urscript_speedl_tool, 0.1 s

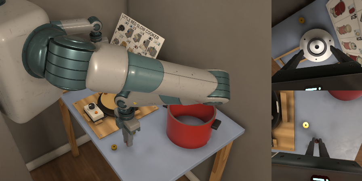R -52 925 759, 0 100 0, 55 0 -83, 18. L -235 894 1321, 0 100 0, 96 0 28, 120. Base. Camera 961, -1 64 77, 100 2 0

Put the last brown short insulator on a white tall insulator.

speedl(in_tool([0.053, -0.196, -0.121, -0.02, 0.03, 0.66]), a=5) # right
rq_move(255) # right
speedl(in_tool([0.000, 0.000, 0.000, 0.00, 0.00, 0.00]), a=5) # left
rq_move(15) # left
set_base([0.000, 0.000, 0.00])
